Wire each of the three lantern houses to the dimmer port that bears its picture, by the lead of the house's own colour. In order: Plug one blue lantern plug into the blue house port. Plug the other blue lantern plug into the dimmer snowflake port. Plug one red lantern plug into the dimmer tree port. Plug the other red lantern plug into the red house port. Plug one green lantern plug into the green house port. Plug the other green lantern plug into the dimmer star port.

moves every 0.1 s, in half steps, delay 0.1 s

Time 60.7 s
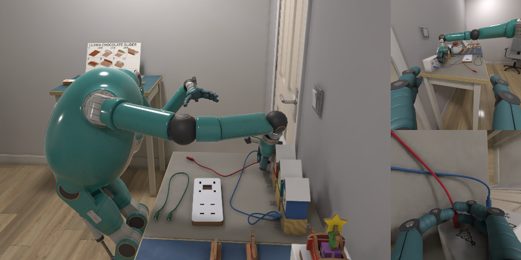C521 R557646545493586550517452586000t500489630i512503632m488509631e488594499 L505617645521507402403513480126t500575645i512426647m488426647e440665699

R496500498
R496500498
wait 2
R498500498t500518486i500484488m500485490
Rt500509493i500495494m500493495
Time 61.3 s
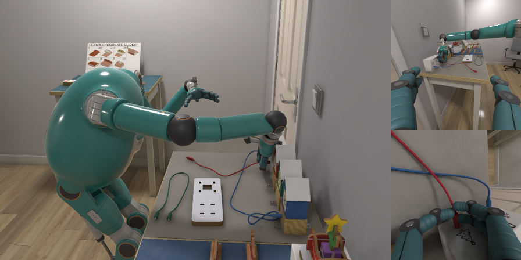C521 R557646545494586550517452586000t500489630i512503632m488509631e488594498 L506617645521507402403512480126t500575645i512426647m488426647e440665699

R498500498t500498499i500508498m500503499
Rt500494501i500512499m500506500
Rt500493500i500512499m500507500
R496498500t500494500m500506500
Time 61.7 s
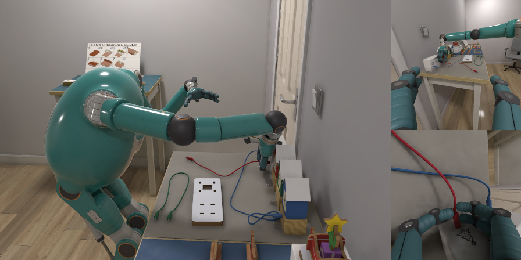C521 R557646545494586550517452586012t500485630i512513631m488514631e488594498 L505617645521507402403512480126t500575645i512426647m488426647e440665699

R486486499t500498499i500503500m500502500
R470474497500496500500
R447466507496480500500
R430468519490460497500
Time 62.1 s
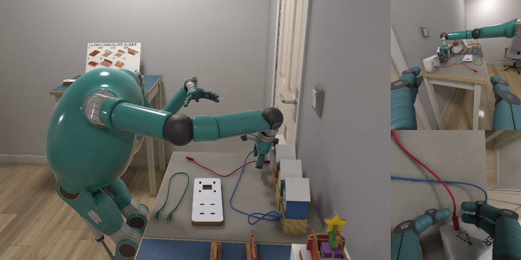C521 R551642545491587548512453587017t500483629i512516630m488516630e484591493 L505617645521507402403512480126t500575645i512426647m488426647e440665699

R429476527484440494500
R433484526482428494500
R441490526483424492500
R446492523483424488500
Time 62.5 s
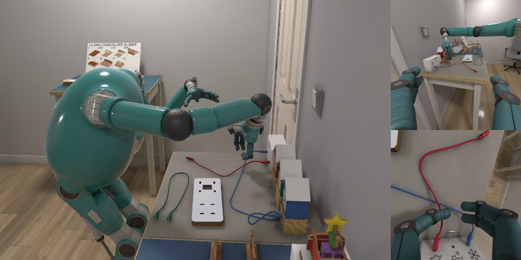C521 R536638550477593529466464587016t500483629i512516630m488516630e485587494 L506617645521507402403512480126t500575645i512426647m488426647e440665699

R448494523485422486500
R450496521487422485500
R450498521492424483500
R450498519494424481500
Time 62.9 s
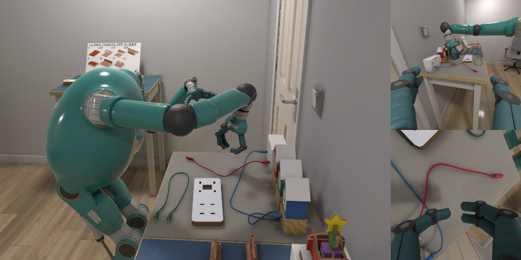C521 R525637554478597506419478555016t500483629i512516630m488516630e486585495 L506617645521507402403512480126t500575645i512426647m488426647e440665699

R450500517496424482500
R448502519498424480500
R446504519502424480500e484490480
R446506517504424482500
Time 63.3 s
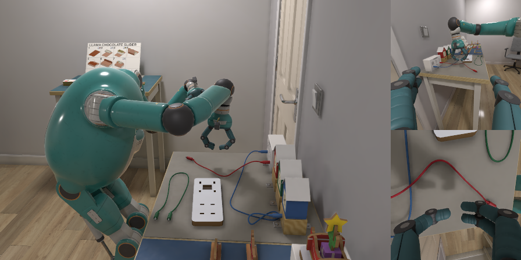C521 R514637558493600496400493502016t500483629i512516630m488516630e484583493 L505617645521507402403512480126t500575645i512426647m488426647e440665699

R444510519508426483500
R440516518510426483500
R436524518512428485500
R436530518511434489500
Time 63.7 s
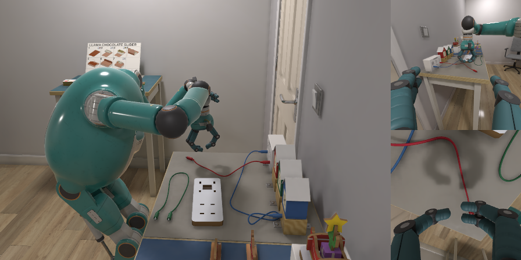C521 R501641562507600503414507449016t500483629i512516630m488516630e479585487 L505617645521507402403512480126t500575645i512426647m488426647e440664699

R450534515509458493500
R467532511504482498500
R483520504502494500500
R494506501
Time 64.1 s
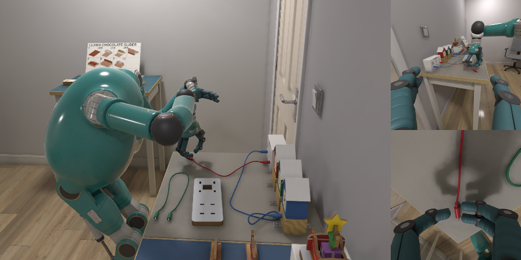C521 R493647564509599509427513433016t500483629i512516630m488516630e477588485 L505617645521507402403512480126t500575645i512426647m488426647e440665699

hold
hold
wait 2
R502508502500496500500
R504518504498492500500
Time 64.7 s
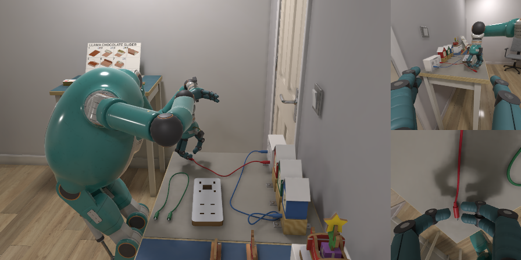C521 R493647564509599509427513433016t500483629i512516630m488516630e477589485 L505617645521507402403512480126t500575645i512426647m488426647e440664699

R504526504498490500500
R504528504498492500500e506510503
R502524502500494500500
R502514502500498500500
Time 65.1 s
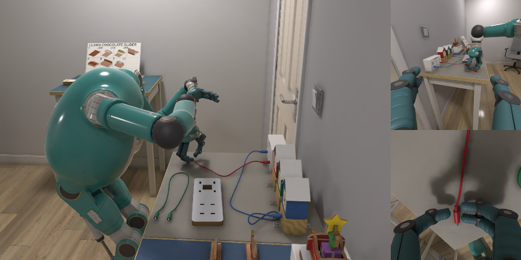C521 R494652565508599508431512428016t500483629i512516630m488516630e478591486 L505617645521507402403512480126t500575645i512426647m488426647e440665699

R500508500
hold
Rt500505500i500496500m500496500
Rt500506500
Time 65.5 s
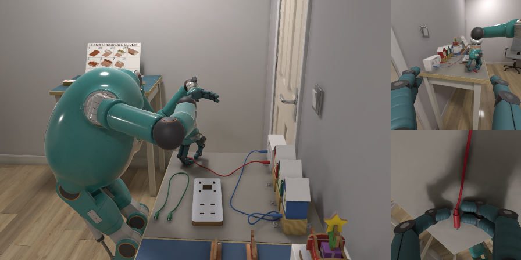C521 R494653565508599508432512428015t500483629i512515630m488516630e478592486 L505617645521507402403513480126t500575645i512426647m488426647e440665699

Ri500496500
Rt500504500i500496501m500496501
Rt500498500i500496501m500501501
Ri500496501
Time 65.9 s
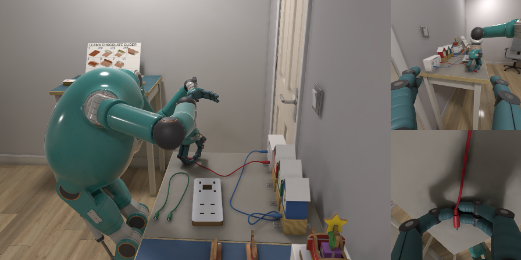C521 R494653565508599508432512428007t500488630i512511631m488513630e478592486 L505617645521507402403512480126t500575645i512426647m488426647e440665699

Ri500495500
Ri500495500
Ri500495500
Ri500495500
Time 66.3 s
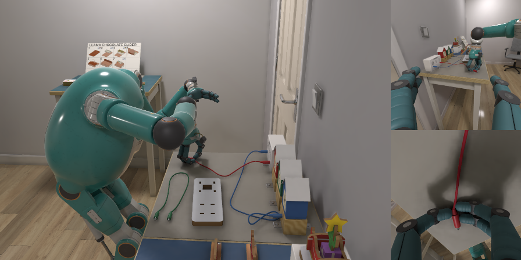C521 R494653565508599508432512428007t500485629i512506631m488513630e478592486 L505617645521507402403512480126t500575645i512426647m488426647e440665699

Ri500495500
Rt500501500i500497500
Rt500508496i500495496m500494498
Rt500516491i500489492m500488494
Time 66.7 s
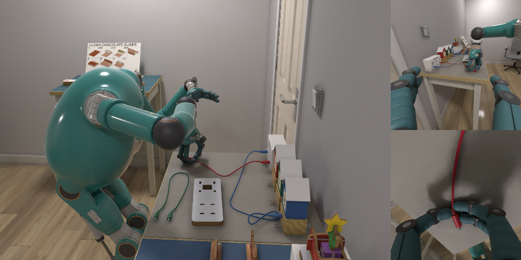C521 R494653565508599508432512428005t500486629i512504631m488513630e478592486 L505617645521507402403512480126t500575645i512426647m488426647e440665699

Rt500520486i500485488m500484491
hold
R500502500i500484489m500485492
Rt500517489i500485490m500486493
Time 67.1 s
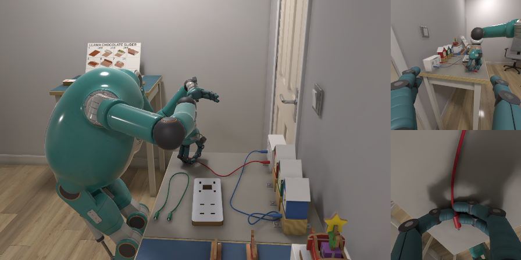C521 R494653565508599508432512428001t500489628i512504630m488511629e478592486 L505617645521507402403512480126t500575645i512426647m488426647e440665699

Rt500514492i500488493m500489495
Rt500516490i500486491m500487493
Rt500517488i500484490m500486492
Rt500518487i500483489m500485492
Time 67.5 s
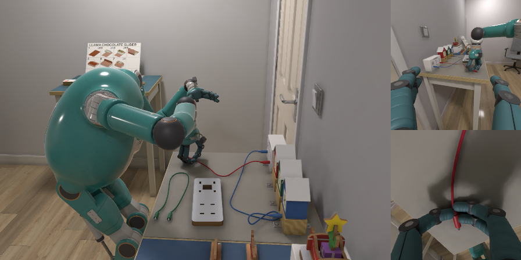C521 R494653565508599508432512428001t500489629i512504631m488511630e478592486 L505617645521507402403512480126t500575645i512426647m488426647e440665699

hold
R500500500
R502482498m500485491
R507462495500506502500t500517488i500484489m500486492
R522446478498530504500t500514491i500487491m500488494
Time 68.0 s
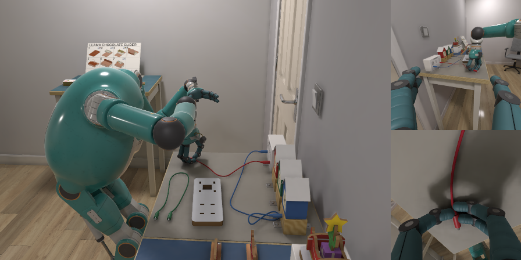C521 R494651565508599508431512428001t500489629i512503631m488510630e478590486 L506617645521507402403512480126t500575645i512426647m488426647e440665699

R540444462495558508500m500489494
R549460453493574509500
R553478449495580512500
R553490449497582514500e492486495
